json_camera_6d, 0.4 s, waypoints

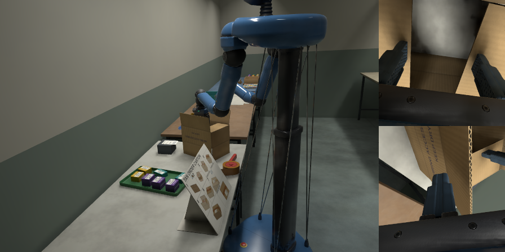R 208 -127 2157, -39 92 -2, -62 -28 -74, 0. L 92 -8 2048, 6 95 31, -71 -17 68, 94. Base. Camera 850, -7 -95 -30
{"right": {"position": [0.208, -0.127, 2.157], "rotation": [0.687, 0.270, -0.674, -0.615, -0.277, -0.738], "gripper": 0.000}, "left": {"position": [0.092, -0.008, 2.048], "rotation": [-0.701, 0.261, -0.664, -0.710, -0.173, 0.682], "gripper": 0.094}, "base": [0.000, 0.000, 0.000]}

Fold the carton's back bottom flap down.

{"right": {"position": [0.189, -0.125, 2.133], "rotation": [0.689, 0.274, -0.671, -0.613, -0.275, -0.741], "gripper": 0.000}, "left": {"position": [0.092, -0.007, 2.049], "rotation": [-0.701, 0.261, -0.664, -0.710, -0.172, 0.683], "gripper": 0.094}, "base": [0.000, 0.000, 0.000]}
